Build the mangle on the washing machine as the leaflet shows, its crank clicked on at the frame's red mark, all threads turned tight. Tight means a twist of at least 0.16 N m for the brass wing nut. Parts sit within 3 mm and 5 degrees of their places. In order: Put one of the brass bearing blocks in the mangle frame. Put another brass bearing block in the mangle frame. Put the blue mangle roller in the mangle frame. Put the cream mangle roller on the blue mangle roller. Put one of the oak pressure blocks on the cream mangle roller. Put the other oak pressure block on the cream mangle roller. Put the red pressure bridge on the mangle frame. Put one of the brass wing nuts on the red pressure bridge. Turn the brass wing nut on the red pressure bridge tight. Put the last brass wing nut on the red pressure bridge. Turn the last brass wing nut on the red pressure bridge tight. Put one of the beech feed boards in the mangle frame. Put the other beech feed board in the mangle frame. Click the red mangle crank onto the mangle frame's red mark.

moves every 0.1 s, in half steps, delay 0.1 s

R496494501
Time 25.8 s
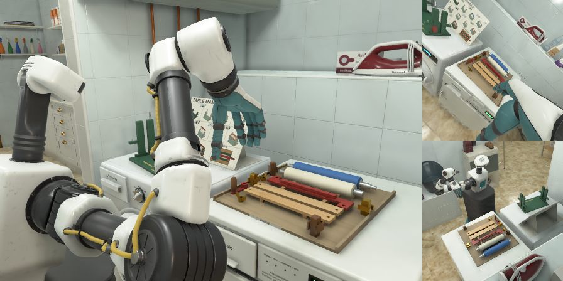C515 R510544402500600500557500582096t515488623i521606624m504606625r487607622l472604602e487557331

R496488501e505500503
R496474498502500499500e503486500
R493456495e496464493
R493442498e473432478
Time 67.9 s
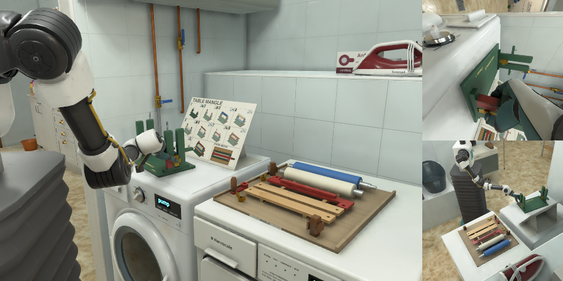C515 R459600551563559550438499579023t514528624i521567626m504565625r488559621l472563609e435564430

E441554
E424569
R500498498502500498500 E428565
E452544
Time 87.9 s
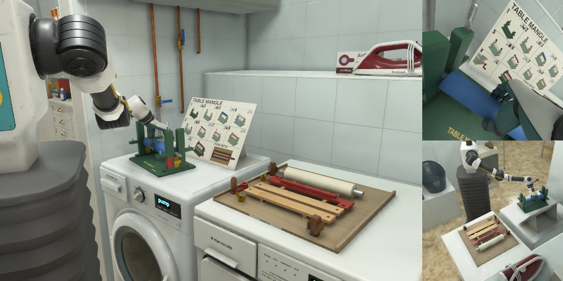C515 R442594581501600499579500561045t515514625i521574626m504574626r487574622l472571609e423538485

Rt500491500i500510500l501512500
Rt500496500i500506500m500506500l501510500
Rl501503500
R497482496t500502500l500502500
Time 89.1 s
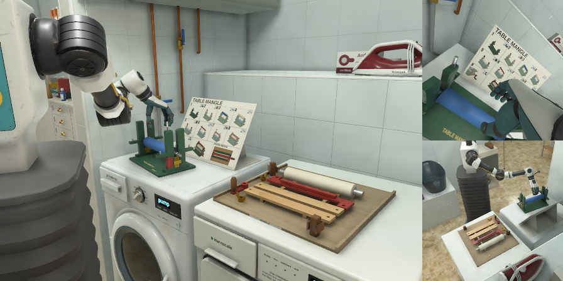C515 R442566580501600499579500561061t515509625i521584626m504585626r487585622l472587609e424536486

R499396496
R497418496
R497458496
hold
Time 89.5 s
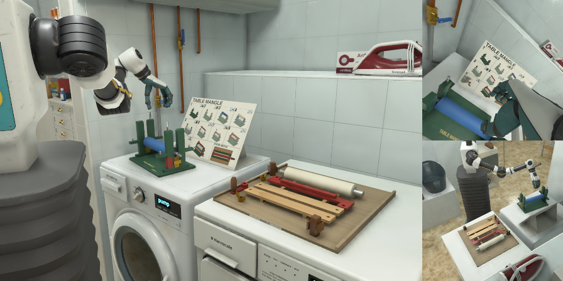C515 R442548580501600500579500561061t515509625i521584626m504585626r487585622l472587609e423528490

R500498498
hold
B499499497
B495493490
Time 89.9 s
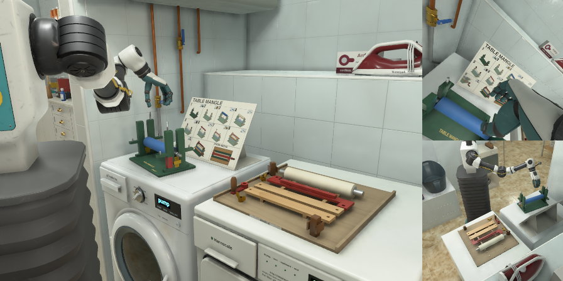C515 R442545580501600499579500561061t515509625i521584626m504585626r487585622l472587609e423527491

B489486478
B483479467
B479474458
B475470452
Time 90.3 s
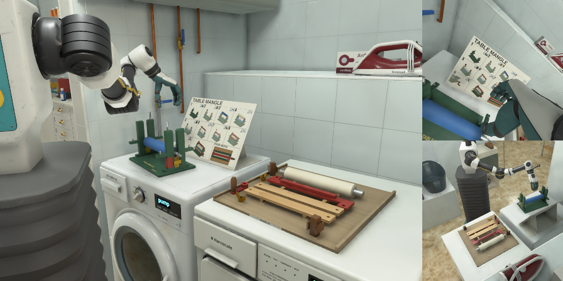C515 R458545575501600499583500556061t515509625i521584626m504585626r487585622l472587609e435528486

B473467448
B473467447
B474469448
B476472453
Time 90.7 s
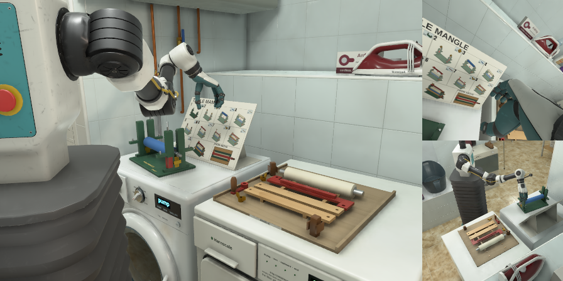C515 R496546557500600499589500545061t515509625i521584626m504585626r487585622l472587609e464528471

B480475461
B485481469
B490488479
B496494491
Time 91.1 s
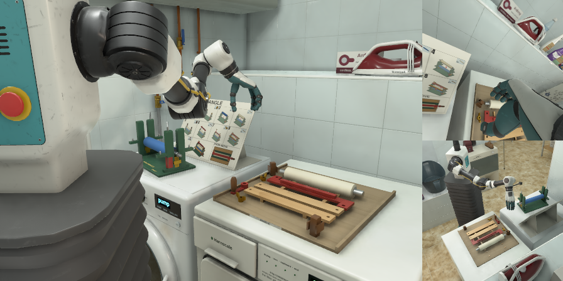C515 R530545535500600499594500533061t515509625i521584626m504585626r487585622l472587609e484527456

hold
hold
hold
hold
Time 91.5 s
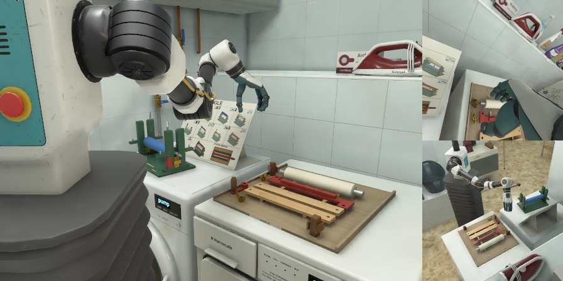C515 R535545532501600499595500530061t515509625i521584626m504585626r487585622l472587609e487527454

hold
hold
hold
hold
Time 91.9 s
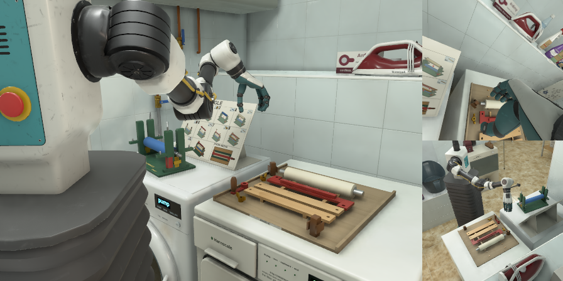C515 R536545531500600499595500530061t515509625i521584626m504585626r487585622l472587609e487527454

hold
hold
R527520479502492499500
R557546462501486497500
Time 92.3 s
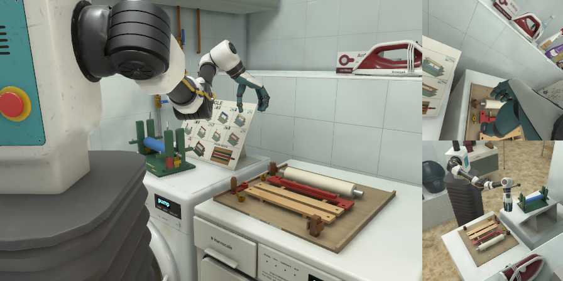C515 R536546532501600499595500530061t515509625i521584626m504585626r487585622l472587609e487527454

R571558454502482496500
R571556454503482498500
R568556453503482498500
R564554455502482496500
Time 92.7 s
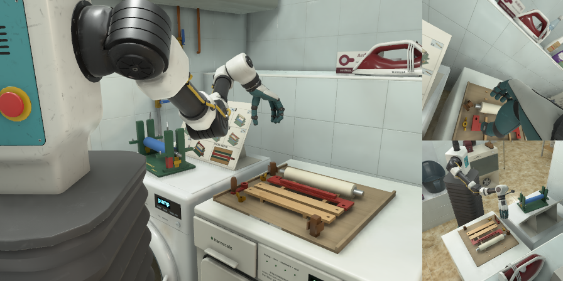C515 R550557523502600500591498542061t515509625i521584626m504585626r487585622l472587609e498539443

R564556456502482496500
R567556456502482496500
R567554456502484496500
R567556456503484498500
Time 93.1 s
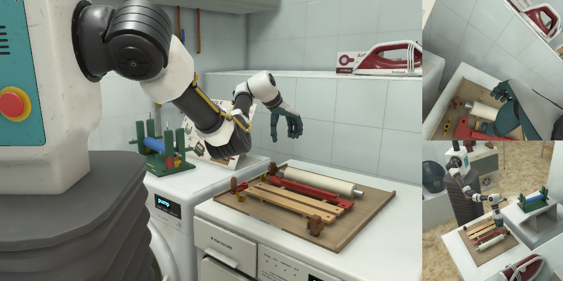C515 R565570514504600502584495554061t515509625i521584626m504585626r487585622l472587609e510547429

R567556456502482499500
R567554456502482496500
R565554457502482496500
R560550460502484496500
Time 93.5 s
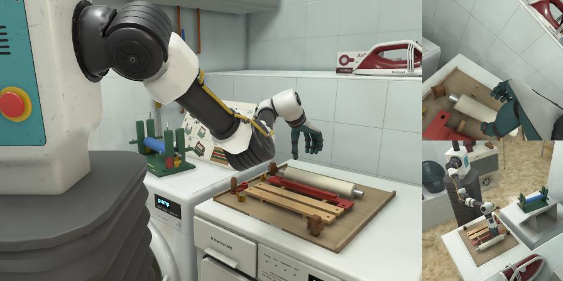C515 R580583505505600505576493564061t515509625i521584626m504585626r487585622l472587609e520548417

R539530472
R510508489502498499500
hold
hold
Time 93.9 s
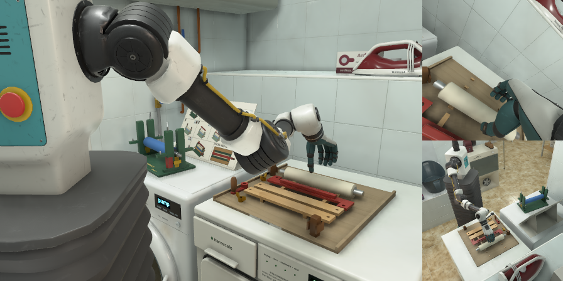C515 R589591500506600506571491570061t515509625i521584626m504585626r487585622l472587609e525547412

R496496498
hold
R501508497t500503500i500499500m500499500r500498500l500498500
R504530500t501510499i499495499m500497499
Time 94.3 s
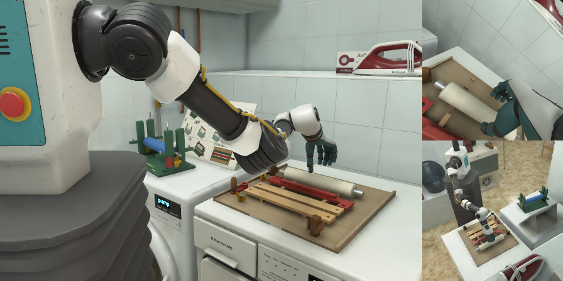C515 R589591500506600506571491570061t515509625i521584626m504585626r487585622l472587609e525547412

R504546502t500504500i500498500m500498500
R502550503500500500500t500498500
R500546500
R500534500i500501500
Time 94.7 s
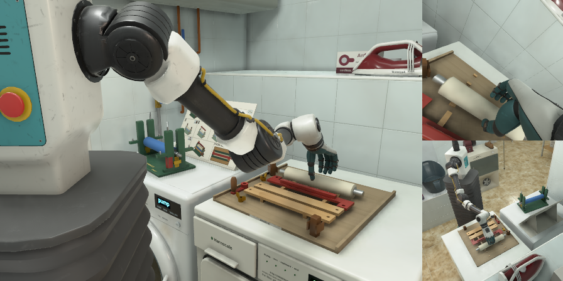C515 R590599500506600506571491570052t515515624i521582625m504583625r487583622l472585609e522548416

R499520498
R496506498
hold
hold
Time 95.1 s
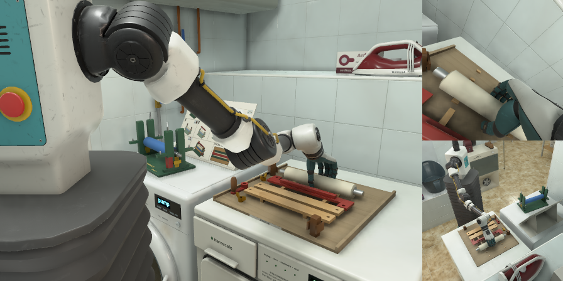C515 R590606501506600506571491570057t515511624i521583626m504583626r487583622l472585609e520547418

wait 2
R499494498
R501494497
R501494497
hold
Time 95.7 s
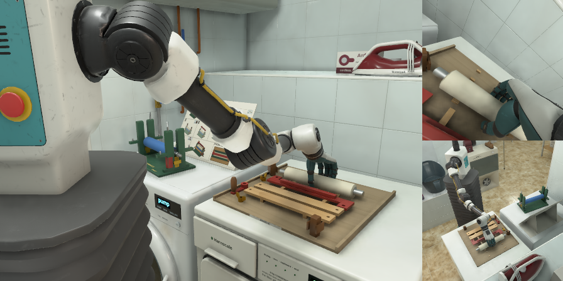C515 R590606501506600506571491570057t515511624i521583626m504583626r487583622l472585609e520547419

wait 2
Rt500505500i500495500m500495500r500495500l500495500
hold
Rt500505500i500495500m500495500r500495500l500495500
Rt500504500i500495500m500494500r500495500l500495500
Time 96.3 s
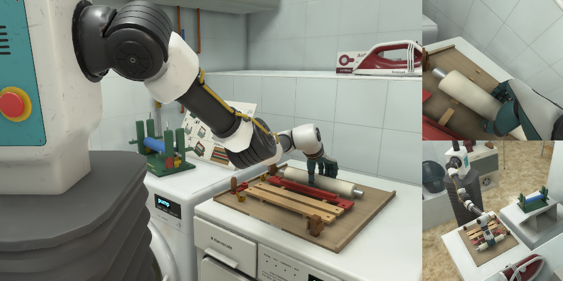C515 R591606501506600506571491570052t515513624i521580626m504580626r487581622l473582609e520547419

Rt500504500i500494500m500494500r500495500l500495500
Rt500499500i500494500m500499500r500494500l500495500
Rt501512498i500494499m500497499r501498499l500495500
Rt502526494i499488497m500493497r501496499
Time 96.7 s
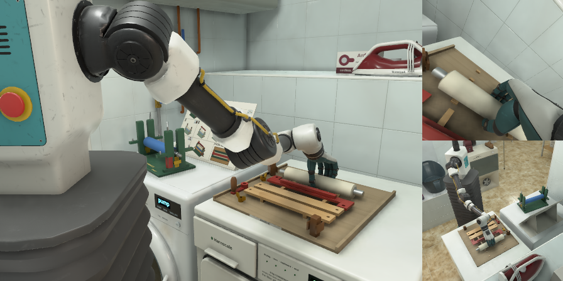C515 R591606501506600506571491570044t515516625i521575626m504575626r487576622l473576609e520547419

Rt503537489i499483496m500490497r501495499
Rt503535489i499482495r500495499l500498500
R496484498t503536489i500480495m500488497
R498466497t503535489
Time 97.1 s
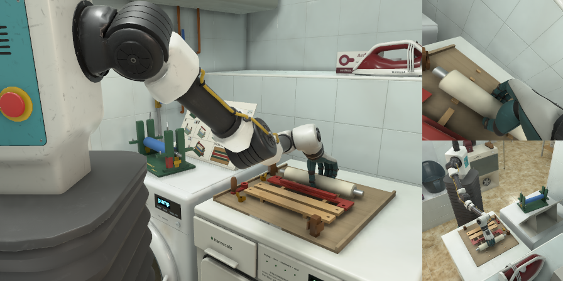C515 R591606501506600506571491570041t516519624i521575625m504575625r487576622l472573609e520547419

R498440497
R499414498
R493396495
R488394491
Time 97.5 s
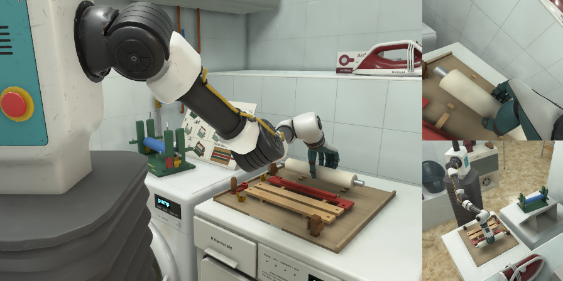C515 R591597501506600506571491570041t517518624i521574625m504574625r487574622l473572609e523547415

R478398485
R468400477t500536488l500498500
R459400469
R455400466
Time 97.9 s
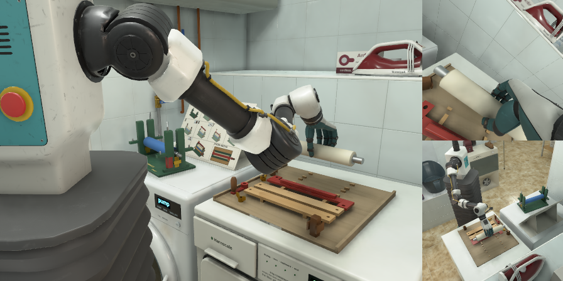C515 R586575497506600506571491569041t517518624i521574625m504574625r487574622l472571609e530545406

R452400465
R455402466
R455400466
R455400466
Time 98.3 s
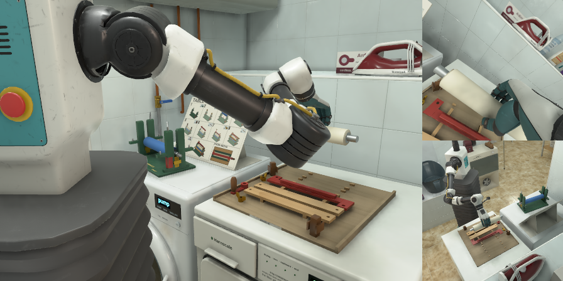C515 R577556490507600506571491569041t517518624i521574625m504574625r487574622l472571609e539537395

R462420474
R478456485
Rt499536488l501498500
hold
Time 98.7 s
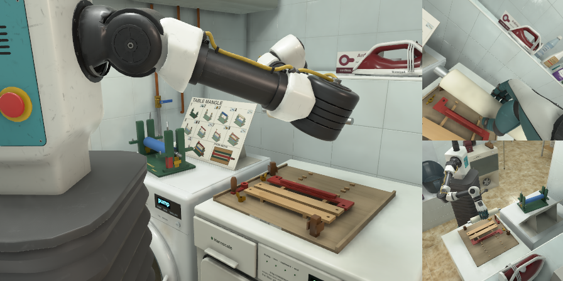C515 R570544485507600506571491570041t517518624i521574625m504574625r487574622l472571609e548522387

hold
hold
hold
hold
R496490500
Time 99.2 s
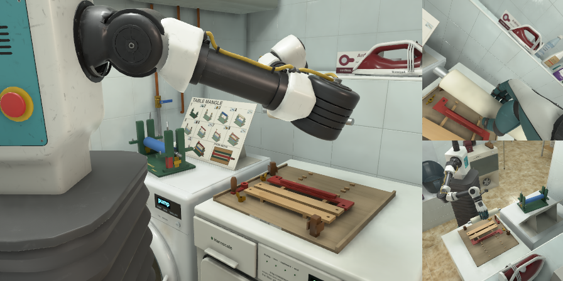C515 R571544486506600506571491570041t516518624i521574625m504574625r487574622l473571609e548522387

hold
hold
hold
B502503504
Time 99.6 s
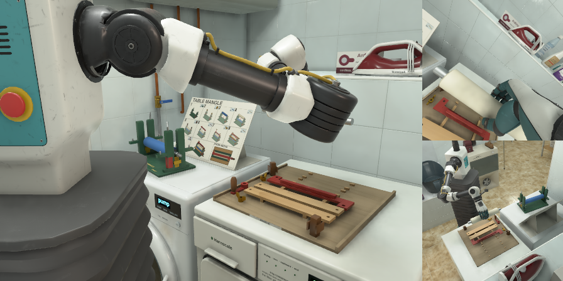C515 R571544486506600506571491570041t516518624i521574625m504574625r487574622l473571609e547523388

B509511517
B517523534
B525535549
B530543560
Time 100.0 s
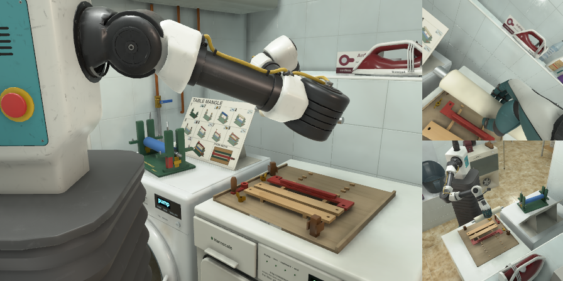C515 R562544495505600507568491573041t516518624i521574625m504574625r487575622l473571609e542523398

B533547566
B532547566
B529542559
R511492488 B524535549
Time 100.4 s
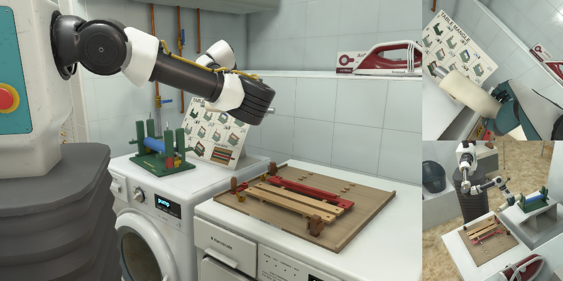C515 R516544535505600507553491585041t516518624i521574625m504574625r487575622l473571609e518523434

B516523533
Rt498536488m501489497l501499500 B507510515
hold
hold
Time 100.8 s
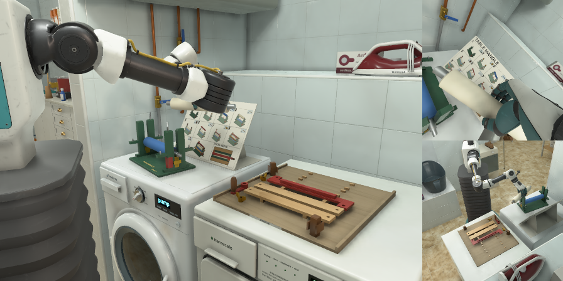C515 R488544552504600508543491590041t516518624i521574625m504574626r487575622l473571609e502521450

hold
hold
hold
hold
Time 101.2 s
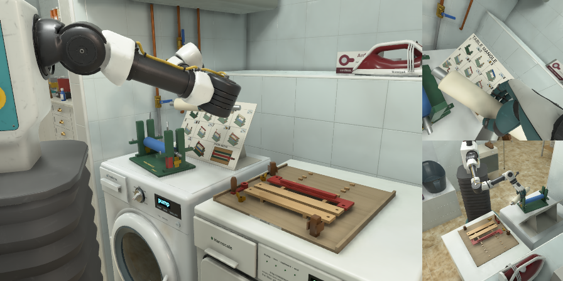C515 R492544551503600508544491590041t514518624i521574625m504574626r487575622l473572609e502523451

hold
hold
Rt501536488i499481495l500499500
hold
